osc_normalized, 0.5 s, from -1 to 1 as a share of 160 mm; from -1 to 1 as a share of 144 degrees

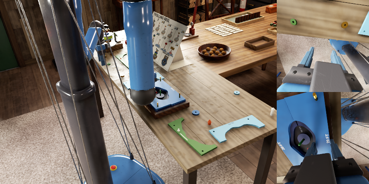R 234 -81 57, 0 0 -100, -94 35 0, 48. L 289 351 103, 0 0 -100, -42 -91 0, 59. Base. Camera -600 -900 830, 57 61 -54, 69 -72 -8

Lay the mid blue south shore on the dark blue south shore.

[0.000, 0.000, -0.018, 0.000, 0.000, 0.000, -0.34, 0.000, 0.000, 0.000, 0.000, 0.000, 0.000, -0.25, 0.000, 0.000, 0.000]
